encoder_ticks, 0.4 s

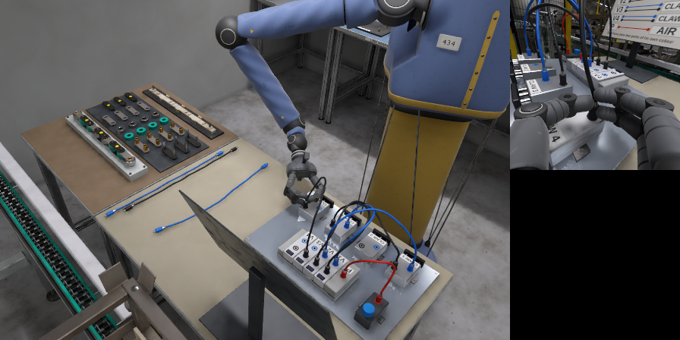R joints 36 76 -119 121 66 -2 133, 493 -386 77, 91 37 -20, 39 -92 7, 1, tips 0 -13 161, 15 7 158, -15 13 162. Torso joints 871. Base. Camera 1529 -246 1087, -73 -23 -65, -31 95 2
2455,2915,695,3419,2794,2031,3564,1,0,-13,161,15,7,158,-15,13,162,871,0,0,2048

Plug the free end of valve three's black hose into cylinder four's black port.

2455,2915,696,3420,2795,2031,3563,19,0,-23,160,15,22,160,-15,22,160,871,0,0,2048
